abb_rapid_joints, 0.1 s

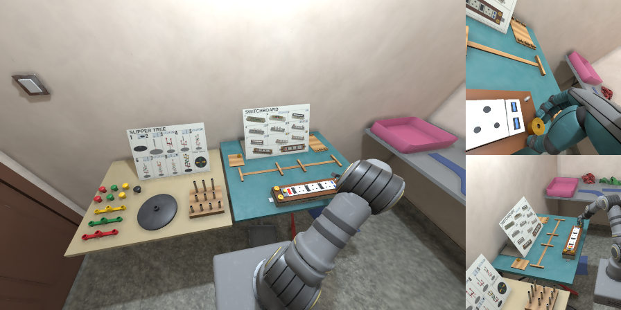R joints 58 36 -1 94 22 13 -26, 358 -456 65, 0 0 -100, 61 -79 0, 27, tips 11 19 105, 20 60 106, 6 59 105. Torso joints 519. Base. Head -10 44. Camera 21 144 695, 71 -12 -69, -17 -98 0
MoveAbsJ [58.5,36.4,-1.2,94.2,21.7,13.3,-26.4], vmax, fine, tool0;
g_MoveTo 27.4;
Set_thumb [11.4,19.4,104.7];
Set_index [20.2,59.7,105.5];
Set_middle [5.7,59.0,105.2];
Set_torso [518.6];
Set_base [0.0,0.0,0.0];
Set_head [-9.9,43.9];

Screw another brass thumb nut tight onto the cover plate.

MoveAbsJ [76.5,40.5,17.6,89.7,20.7,20.1,-48.7], vmax, fine, tool0;
g_MoveTo 26.9;
Set_thumb [12.6,19.6,104.3];
Set_index [20.1,59.4,105.6];
Set_middle [5.8,58.8,105.3];
Set_base [0.0,0.2,0.0];
